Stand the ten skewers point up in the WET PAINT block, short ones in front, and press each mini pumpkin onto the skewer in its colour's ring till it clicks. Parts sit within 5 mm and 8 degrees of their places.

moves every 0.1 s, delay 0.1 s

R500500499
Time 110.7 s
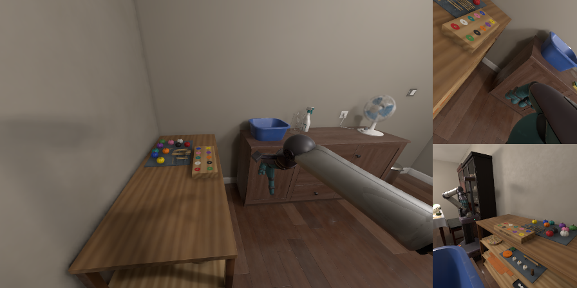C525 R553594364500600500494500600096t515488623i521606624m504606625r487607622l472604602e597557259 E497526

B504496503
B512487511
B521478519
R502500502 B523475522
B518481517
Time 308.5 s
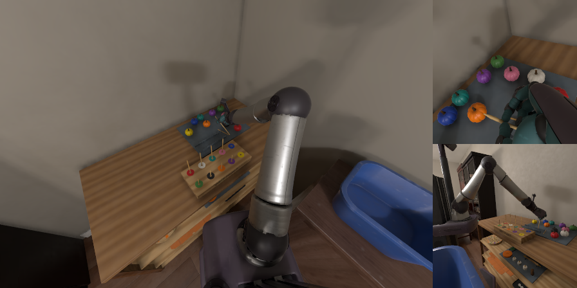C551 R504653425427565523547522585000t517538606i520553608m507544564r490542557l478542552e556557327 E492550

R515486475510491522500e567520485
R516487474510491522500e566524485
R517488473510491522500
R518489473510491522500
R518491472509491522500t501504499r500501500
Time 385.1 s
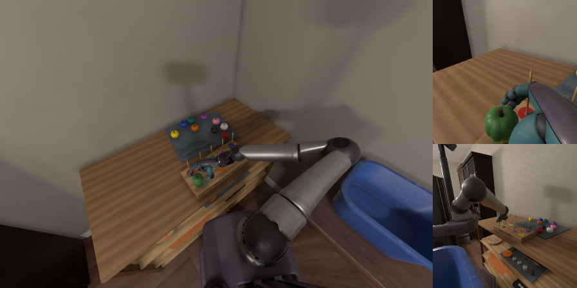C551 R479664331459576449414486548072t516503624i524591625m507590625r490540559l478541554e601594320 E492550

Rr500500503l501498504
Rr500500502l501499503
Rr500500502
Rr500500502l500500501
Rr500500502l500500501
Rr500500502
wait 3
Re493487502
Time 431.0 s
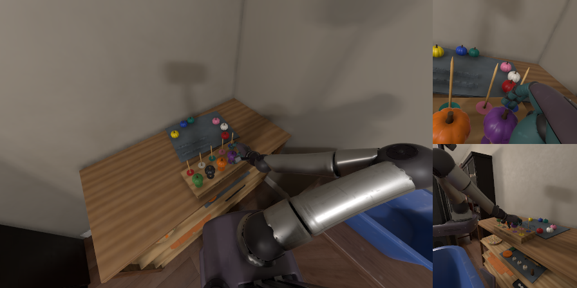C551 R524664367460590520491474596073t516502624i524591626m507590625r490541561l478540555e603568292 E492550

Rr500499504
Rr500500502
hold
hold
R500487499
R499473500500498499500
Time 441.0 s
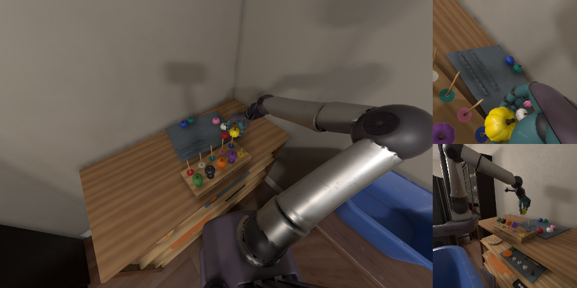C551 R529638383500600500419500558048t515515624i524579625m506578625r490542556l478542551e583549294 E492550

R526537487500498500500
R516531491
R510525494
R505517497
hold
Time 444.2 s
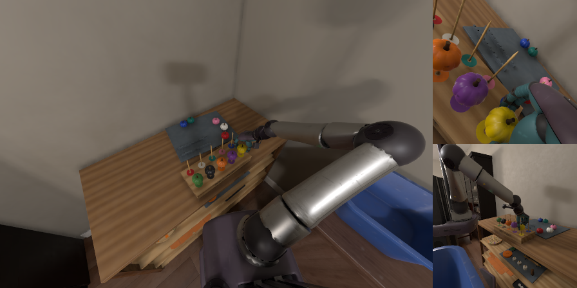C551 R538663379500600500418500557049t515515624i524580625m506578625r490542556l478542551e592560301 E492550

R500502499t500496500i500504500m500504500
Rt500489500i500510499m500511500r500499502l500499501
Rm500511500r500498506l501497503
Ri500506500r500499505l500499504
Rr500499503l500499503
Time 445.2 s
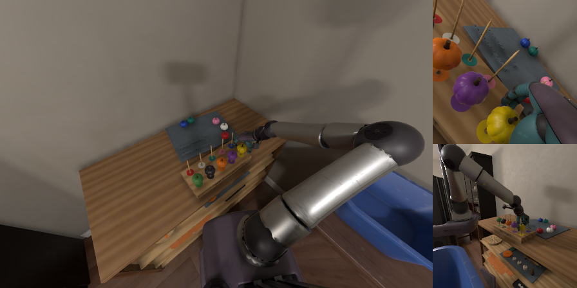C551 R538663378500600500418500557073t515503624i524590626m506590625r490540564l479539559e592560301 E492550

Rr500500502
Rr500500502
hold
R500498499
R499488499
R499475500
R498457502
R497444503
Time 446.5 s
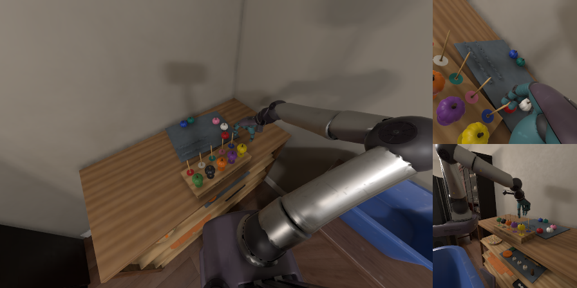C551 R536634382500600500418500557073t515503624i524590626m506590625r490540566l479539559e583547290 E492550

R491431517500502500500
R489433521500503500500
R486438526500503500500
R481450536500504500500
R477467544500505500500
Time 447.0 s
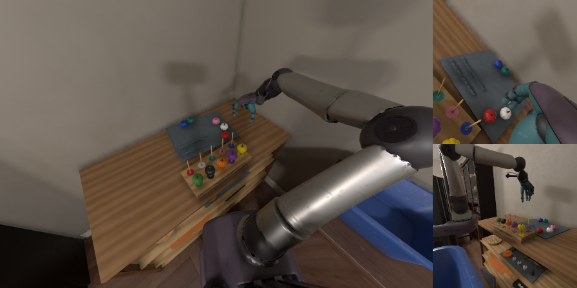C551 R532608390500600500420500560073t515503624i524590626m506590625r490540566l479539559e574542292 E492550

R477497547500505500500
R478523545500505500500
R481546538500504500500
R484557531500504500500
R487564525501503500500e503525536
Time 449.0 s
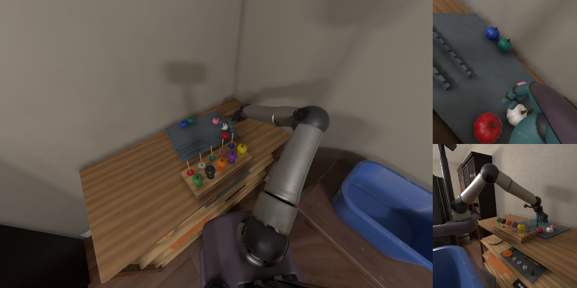C551 R517668420500600500428500570073t515503624i524590626m506590625r490540566l479539559e572573333 E492550

R499504500
R498513501
R498523501500500499500
R498529502
R498530501
R497526501
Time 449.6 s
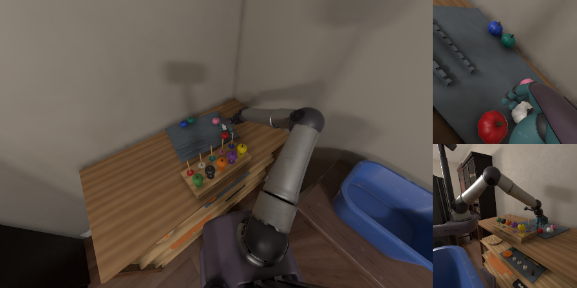C551 R517676421500600500428500570073t515503624i524590626m506590625r490540566l479539559e571578336 E492550

R498519500500500500500
hold
hold
R500501499
Rt500505500i500496500m500495500
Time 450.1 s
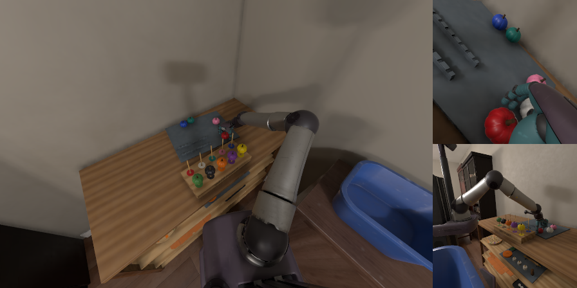C551 R516681421500600500428500570073t515503624i524590626m506590625r490540566l479539559e571581338 E492550

hold
Rt500505500i500496500m500495500
Rt500505500i500495500m500495500
Rt500505500m500495500
Rt500505500i500495500m500495500
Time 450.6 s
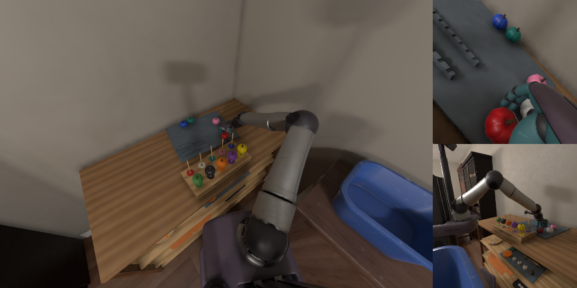C551 R516681421501600500428500570058t515510624i524583626m506583625r490540566l479539559e571581338 E492550

Rt500504500i500495500m500495500
Rt500504500i500495500m500495500
Rt500499500i500495500m500495500
Rt500503500i500499500m500499500
Rt500511499i500497499m500497499r500500498l500500499
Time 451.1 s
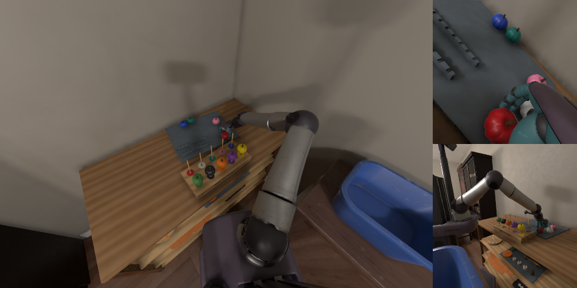C551 R516681421500600500428500570051t515511624i524578626m506577625r490540566l479539559e571581338 E492550

Rt501519498i499495499m500495499r500500497l500500497
R500496500t501518497i499493499m500493498l501500497
R500490500t501518497i499490499m500490498r500500497
R500483500r500500497l501501498
R500477499l500500498
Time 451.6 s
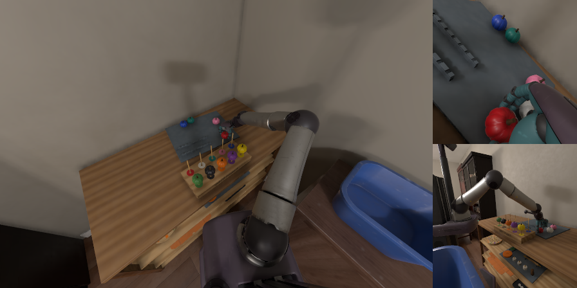C551 R516679422501600500428500570048t516515624i524579625m506578625r490540562l479540556e571580337 E492550

R500479498r500500497l500500498
R500485499l500500498
Rr500501497l500501498
R500497499
hold
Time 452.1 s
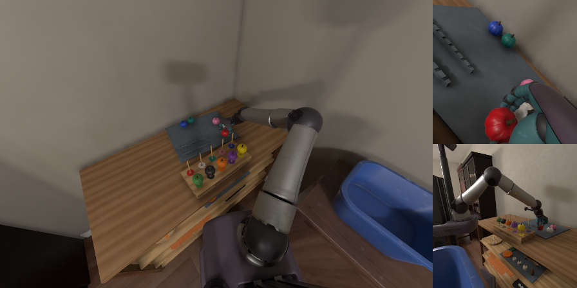C551 R516674422501600500428500570048t516515624i524579625m506578625r490541558l479541553e570577336 E492550

Rr499501498l500501499
R499497498
R492491494500498501500
R483482489499496502500
R471473480499492503500r500501499l500500499
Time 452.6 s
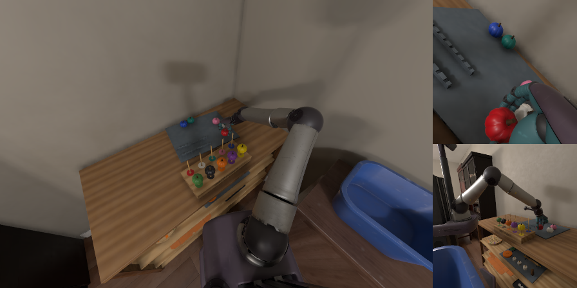C551 R514672420500600500427500569048t516515624i524579625m506578625r490542556l478542551e570575335 E492550

R461466472499489503500
R454464464499486504500
R451463459498485504500
R451464455498484504500
R452465453499483503500e498484488
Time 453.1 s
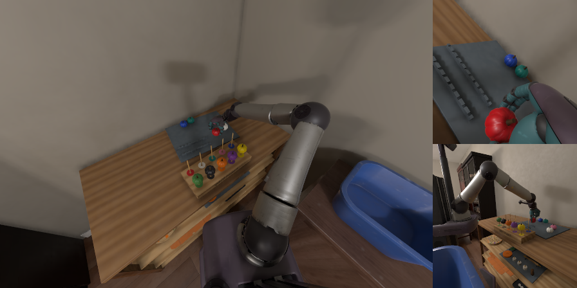C551 R497658407495600497417497555048t516515624i524579625m506578625r490543556l478542551e569568331 E492550

R454466450500482502500e499485488
R457466447500482502500e498485488
R460467445500482501500
R462469442500481501500
R464471439501480500500
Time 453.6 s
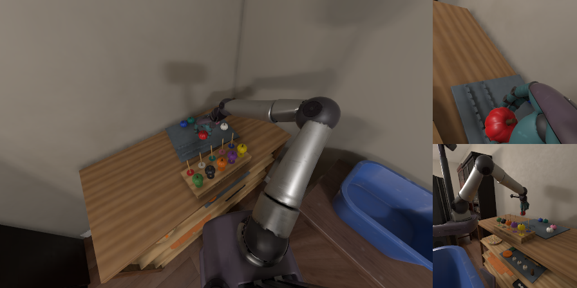C551 R480645386494600496406496533048t516515624i524579625m506578625r490543556l478542551e568560325 E492550

R467474436501480500500
R471477433501479499500
R475481432502479498500
R480487435502480497500
R484494441503482497500
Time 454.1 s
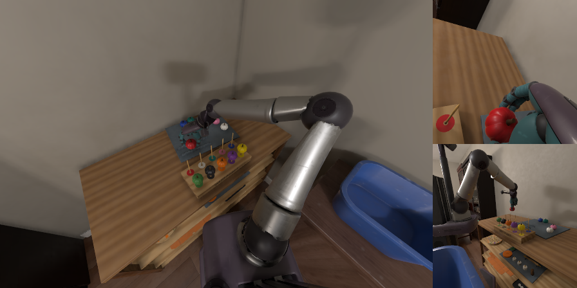C551 R468636361497600498400497505048t516515624i524579625m506578625r490543556l478542551e566553319 E492550

R490502453502485497500
R494508466502489498500
R497508480
R499505490
hold
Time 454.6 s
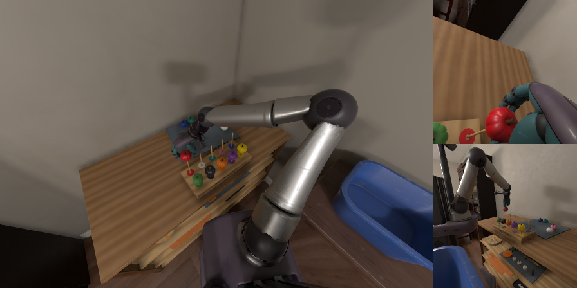C551 R465638348500600500400500490048t516515624i524579625m506578625r490543556l478542551e565551317 E492550

hold
R501499499
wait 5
R502504500
R503508500
R503512500
R502513499t499517497
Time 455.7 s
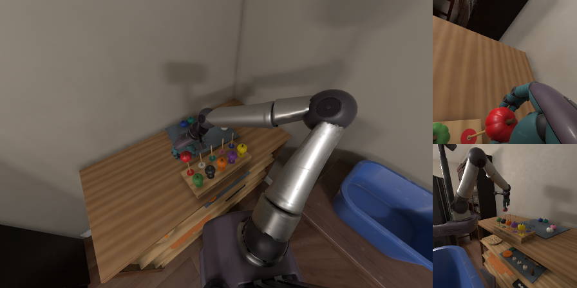C551 R466640348500600500400500491048t516515624i524579625m506578625r490543556l478542551e565552318 E492550

R501513499
R500513499
R500513499
R501513499
R501511499t501518497
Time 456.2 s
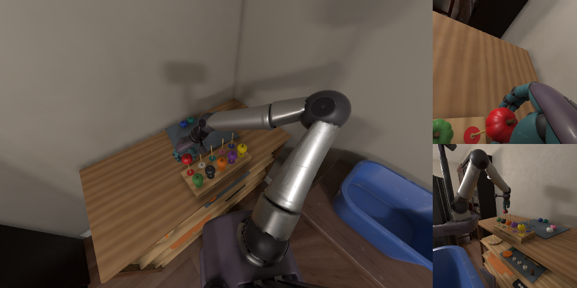C551 R466645348500600500400500490048t514515624i524578625m506577625r490543556l478542551e565554321 E492550

R501509499
R500506499
hold
hold
hold
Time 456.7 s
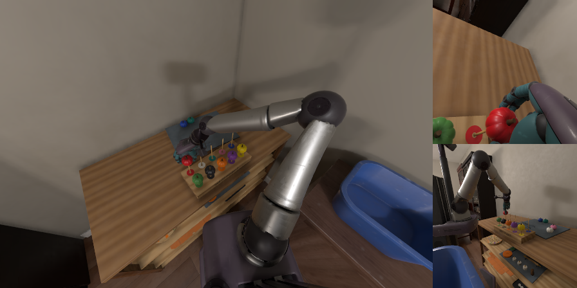C551 R466648348500600500400500490048t514515624i524578625m506577625r490543556l478542551e564555322 E492550

hold
Rt502513498i499493499m500493498
Rt500505500i500498500m500498500
Rt500499500i500501500m500501500
Rt499497500i500504500m500504500
Rt500495500i500506500m500505500
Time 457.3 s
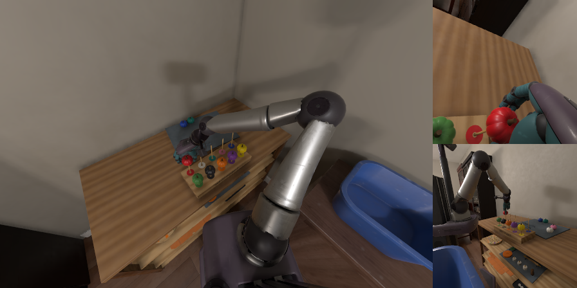C551 R466649348500600500400500490051t514513624i524579625m506579625r490543556l478542551e564555322 E492550

R501499499t500489500i500511500m500512500r500500503l500499504
Rt501491500r500499503l500499503
Rt501495500r500498507l501498506
Rm500502500r500499504l500500503
Rl500501503
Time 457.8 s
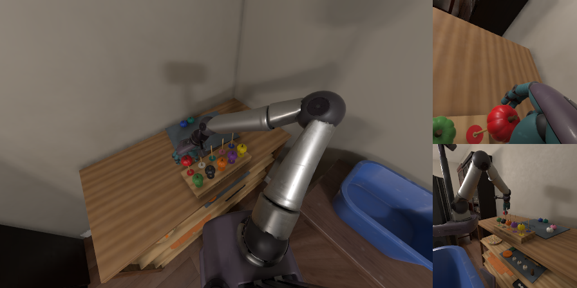C551 R466648348500600500400500490072t515503624i524590625m506591625r490541562l478540556e564555322 E492550

Rr500500502l500500502
Rl501500502
Rr500500502
Rr500500502l501500501
Rl500499501
hold
Rr500499501l500499501
R501493500
R501481503500502500500r500500501
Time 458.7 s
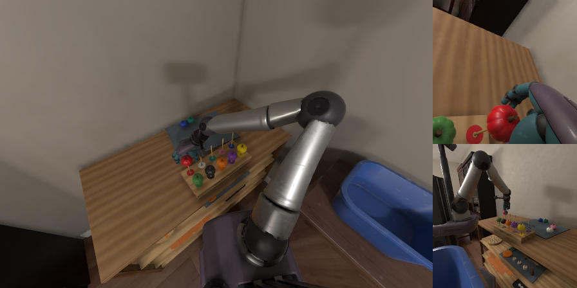C551 R466648348500600500400500490072t515503624i524590625m506591625r490540566l478539560e564555322 E492550

R501466510500506500500
R502452519500512500500
R504445529500518500500
R506443538500522500500
R509448545500524500500
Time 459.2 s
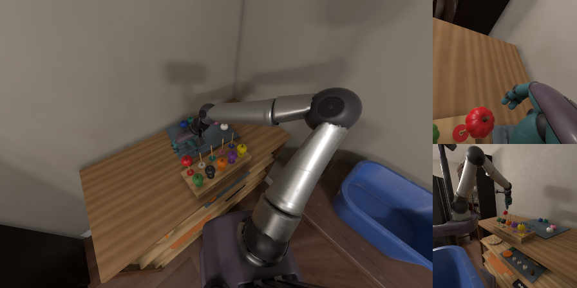C551 R467631356500600500400500507072t515503624i524590625m506591625r490540566l478539560e563547312 E492550

R512456550500525500500
R515466553500526500500
R518476555500526500500
R520486556500526500500
R523495557501526500500
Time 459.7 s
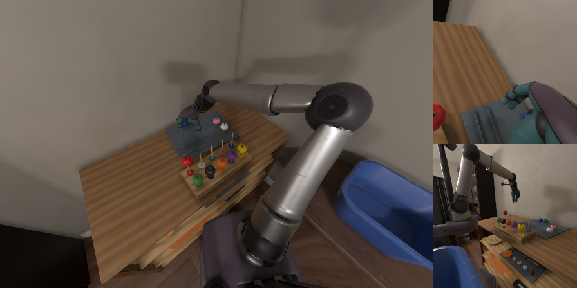C551 R472618377500600499409500541072t515503624i524590625m506591625r490540566l478539560e557542308 E492550

R525503557501526500500
R527510557501526500500
R529517557501526500500
R531523557501526499500e488512523
R532529556501525499500e487514526
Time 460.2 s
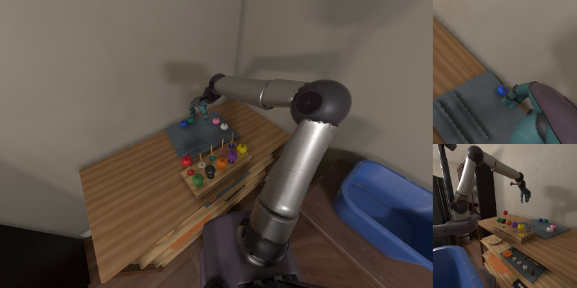C551 R482622400500600499429500571072t515503624i524590625m506591625r490540566l478539560e552544313 E492550

R533534554501525500500
R534539552501525500500
R535543550501526500500
R535546547501526500500
R535548545501525499500
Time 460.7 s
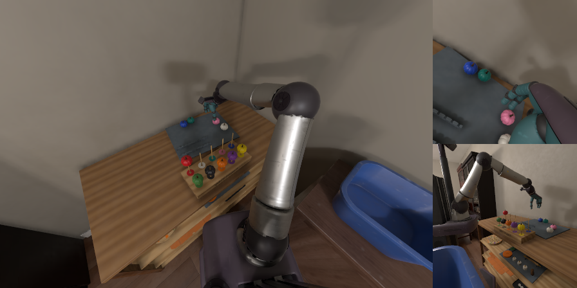C551 R496637422499600499458500591072t515503624i524590625m506591625r490540566l478539560e545552324 E492550

R536549542501525499500
R536550539501525499500
R536550534501525500500
R534549530501525500500
R530544523501522500500
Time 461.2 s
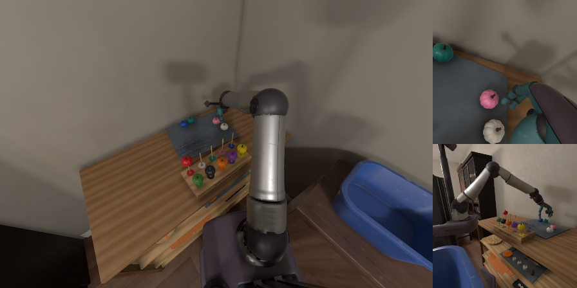C551 R510657437499600500491500600072t515503624i524590625m506591625r490540566l478539560e536562335 E492550

R523538517500518499500
R515528510500512499500
hold
R504507501
hold
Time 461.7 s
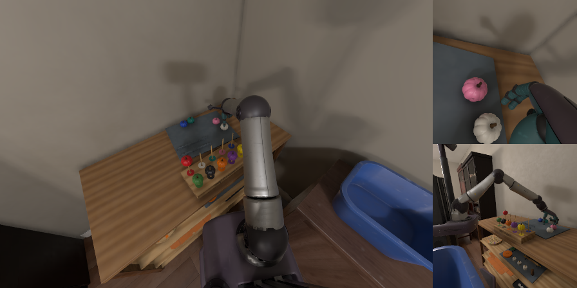C551 R516668442500600500508500600072t515503624i524590625m506591625r490540566l478539560e530569339 E492550

hold
hold
R501509500
R501519501
R501529502
R500532503501499501500
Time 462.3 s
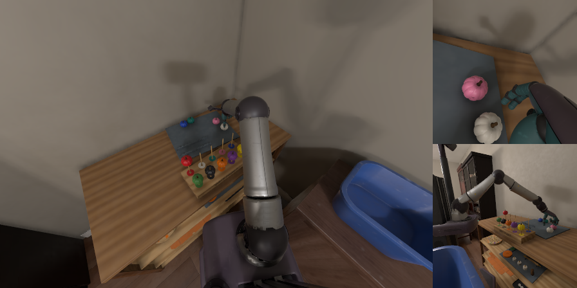C551 R516671442500600500508500600072t515503624i524590625m506591625r490540566l478539560e529572341 E492550

R500529503
R501524501
R501515501
hold
hold
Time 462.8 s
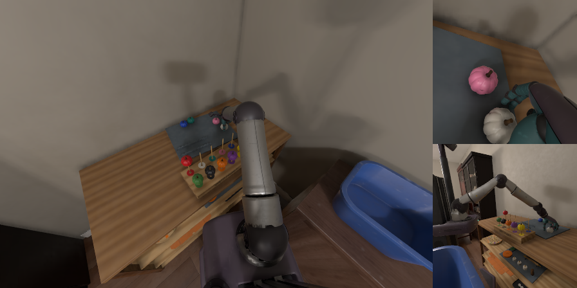C551 R516681443500600500507500600072t515503624i524590625m506591625r490540566l478539560e528578344 E492550

Rt500506500i500494500m500495500
hold
Rt500506500i500494500m500495500
Rt500505500i500495500m500495500
Rt500505500i500495500m500495500
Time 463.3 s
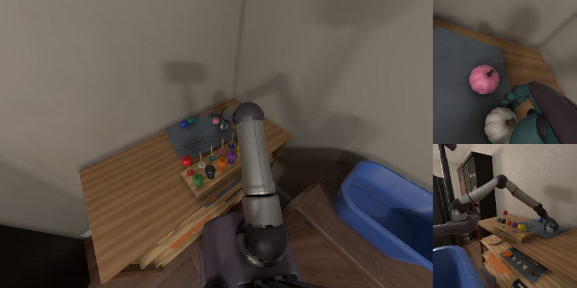C551 R516682444500600500507500600060t515509624i524584625m506585625r490540566l478539560e528578344 E492550

Rt500504500i500495500m500495500
Rt500504500i500495500m500495500
Rt500504500i500495500m500495500
Rt500499500i499500500m500495500
Rt499500500i499500500m501500500
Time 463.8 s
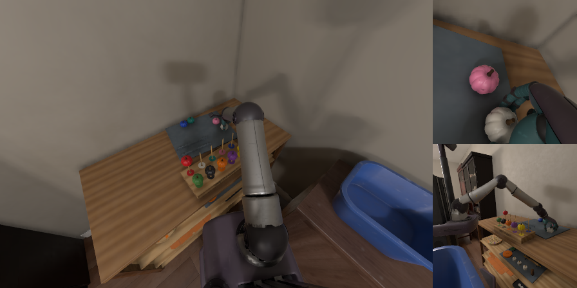C551 R516682444500600500507500600049t515513624i524578625m506578625r490540566l478539560e528578344 E492550

Rt500507500i499497500m500498500r500500499l501500499
Rt501515498i500493499m500495498r500500497l501500497
R501498499t502519497i500491499m499492498
R501493499r500500497l501500497
R501486499t501517497i499490498m500491498r500500497l501500497
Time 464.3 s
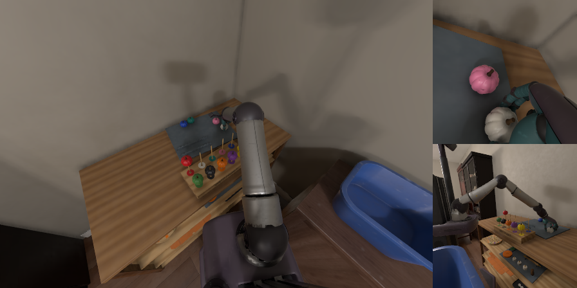C551 R516681443500600500507500600046t515516624i524577625m506577625r490540563l479539557e528578344 E492550

R500479499
R500477499r500500497l500500498
R500481499i499490499r500500497l500500498
hold
Rt501518497r500501497l500501498
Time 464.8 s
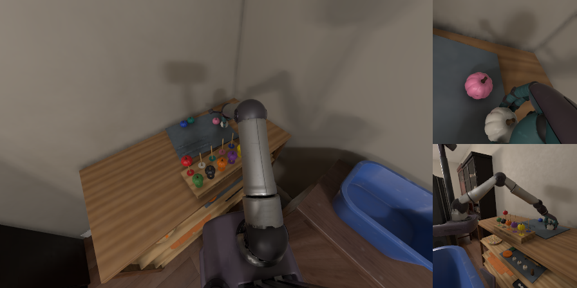C551 R516674443500600501507499600046t515515624i524577625m506577625r490540559l479539553e529574342 E492550

hold
hold
R499490493
R497481485500498500500r499501499l500501499
R489472472500493500500
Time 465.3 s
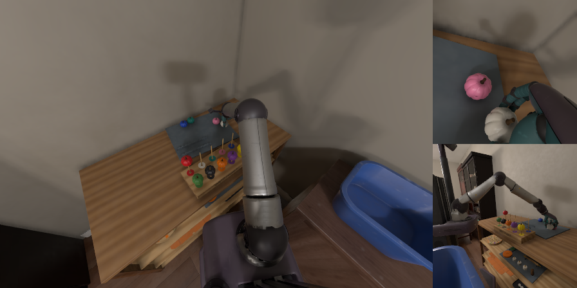C551 R515672442499600500507500600046t515515624i524577625m506577625r490541557l479540552e529571341 E492550

R481468461500486500500
R475467452500481500500r500502499l500501500
R472467447500478500500
R472468444500477500500e529464467
R471469442499477500500e531468467
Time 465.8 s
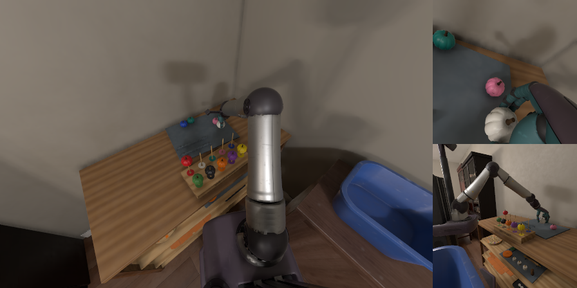C551 R506660425500600501483499599046t515515624i524577625m506577625r490543556l478542551e535556329 E492550

R472470441499477500500e531472467
R473470440499477500500e530475466
R474471440500477500500e530478466
R475472439500477500500e530481467
R475473439499477500500e530484468
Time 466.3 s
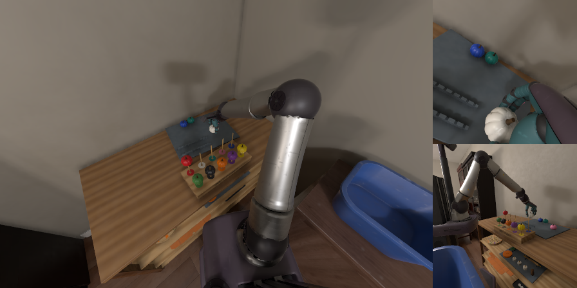C551 R495648401500600501454499589046t515515624i524577625m506577625r490543556l478542551e546545315 E492550

R476474438499477500500e529487469
R477476437499477500500e529490470
R478477437499477500500e529492472
R479480438499476500500t502518497
R481484441499476500500
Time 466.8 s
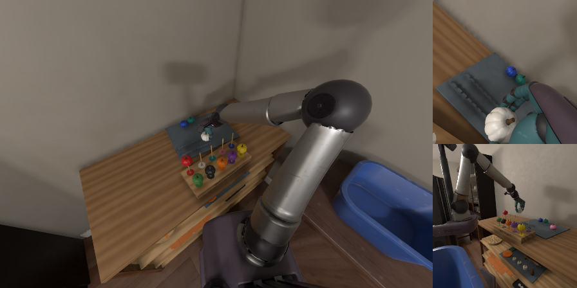C551 R486639377501600501429500570046t515515624i524577625m506577625r490543556l478542551e557540303 E492550

R484489449499478501500
R488494459499482501500
R492501470499486501500
R495506478500490500500
R497507487500494500500
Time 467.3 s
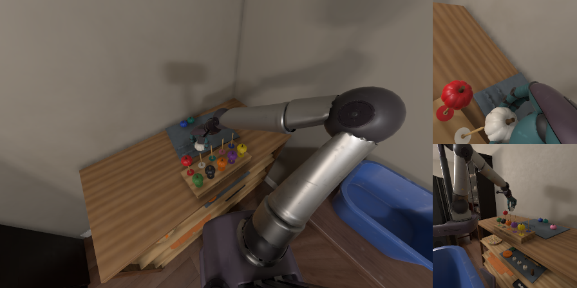C551 R481637361500600500414500551046t516515624i524577625m506577625r490543556l478542551e564541300 E492550

hold
hold
hold
hold
R501503499
R501508498
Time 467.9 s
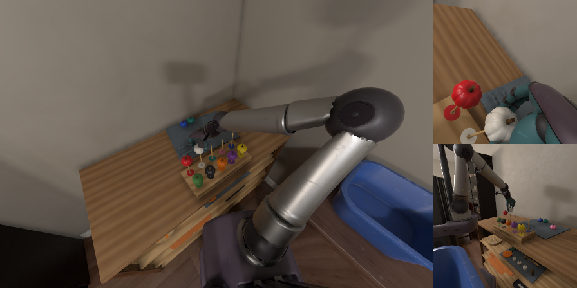C551 R481639360500600500413500549046t516515624i524577625m506577625r490543556l478542551e565541301 E492550

R501512498
R500513498
R500513499
R500513499
R501513499
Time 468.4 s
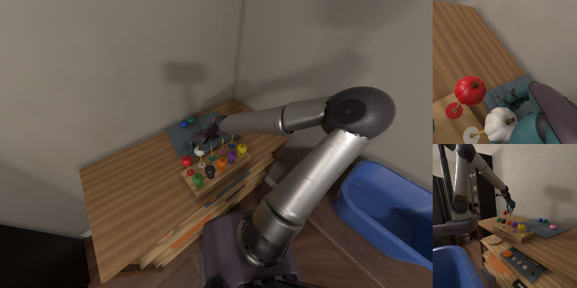C551 R481644359500600500413500549046t516515624i524577625m506577625r490543556l478542551e564542304 E492550

R501512499
R501510499
R500508499
R501506499
hold
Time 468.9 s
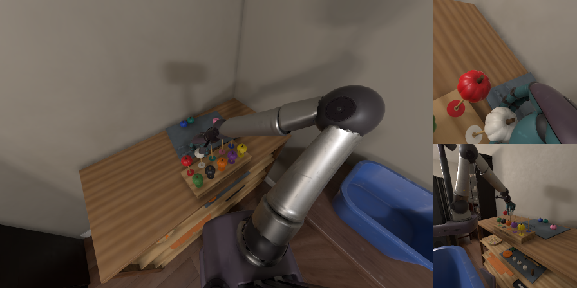C551 R481648360500600500413500549046t516515624i524577625m506577625r490543556l478542551e563543306 E492550

hold
hold
Rt501509499i499495499m500496499
Rt499500500i500499500m500499500
Rt500498500i500502500m500502500
Rt500496500i500504500m500504500
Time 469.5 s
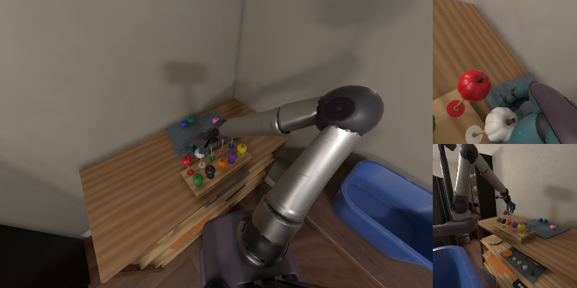C551 R481648360500600500413500549048t516514624i524577625m506577625r490543556l478542551e563544306 E492550

R500500499t500491500i500512500m500511500r500499502l500499501
Rt500490500i500512500m500512500r500496503l500500503
Ri500508500r500499505l500499504
Rr500499503l501497504
Rm500501500r500501505l501498505
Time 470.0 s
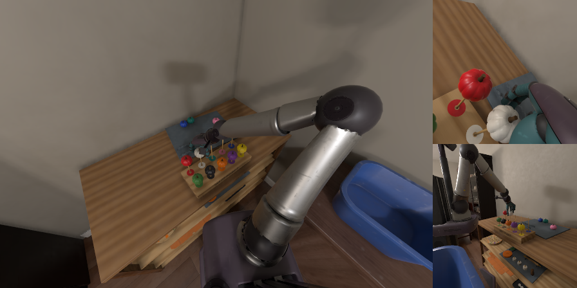C551 R481648360500600500413500549071t515504624i524590625m506590625r490541560l478541554e563544306 E492550

hold
Rr500501503
Rr500500502l500500502
hold
hold
R500489500r500499501
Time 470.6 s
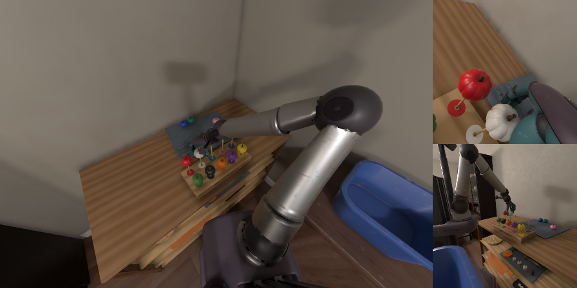C551 R481648360500600500413500549073t515503624i524590625m506591625r490541565l478539560e563544306 E492550

R499479503
R495468514500502501500
R490464526500505502500
R485469541499510504500
R481477552499515506500
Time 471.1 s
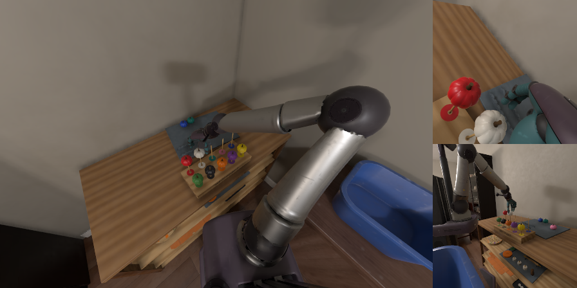C551 R479639365499600500414499551073t515503624i524590625m506591625r490540566l478539560e562542305 E492550

R480488560499519508500
R479496564499520508500
R480504565499520508500
R481509565500520508500
R482514565500520508500
